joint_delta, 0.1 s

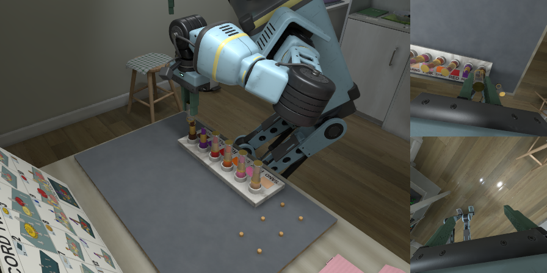R joints 8 125 38 110 123 -88 38, 438 -345 245, 0 0 -100, 0 -100 0, 110. L joints -29 100 79 128 104 -101 83, 376 370 161, 1 0 -100, 57 -82 0, 23. Torso joints 337. Base. Camera 384 1123 614, -5 -81 -59, -100 6 0

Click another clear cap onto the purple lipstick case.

R500500500499500500500500 L521443501537511472488477 B500500500
